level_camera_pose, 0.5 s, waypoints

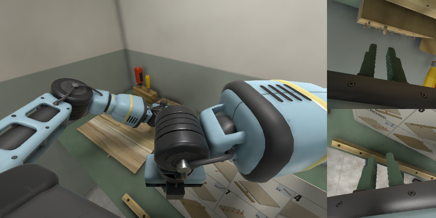R 20 348 106, -1 100 1, 100 1 0, 18. L 28 449 576, 33 34 88, -94 0 35, 18. Base. Head 20 40. Camera 531, 0 64 77, 100 0 0
R505587277499600501600501500018 L507612394533534588406500535018 B500500500 E500500

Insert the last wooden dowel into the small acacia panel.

L509620398532534588406500534018 E499500
